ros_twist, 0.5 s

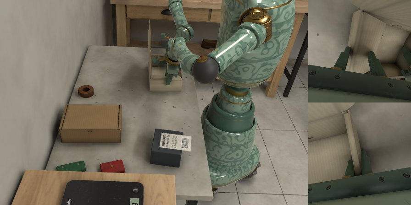R 414 -79 22, 51 2 -86, 6 -100 1, 9. L 389 132 70, 12 -26 -96, 6 -96 27, 44. Base. Camera 475 1361 911, -2 -78 -63, -100 -1 5

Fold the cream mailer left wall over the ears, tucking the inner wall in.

right_twist: {linear: {x: 0.000, y: 0.000, z: 0.000}, angular: {x: 0.00, y: 0.00, z: 0.00}}
right_gripper: {position: 0.006}
left_twist: {linear: {x: 0.029, y: 0.016, z: -0.054}, angular: {x: 0.44, y: -0.57, z: 0.10}}
left_gripper: {position: 0.024}
cmd_vel: {linear: {x: 0.000, y: 0.000}, angular: {z: 0.000}}
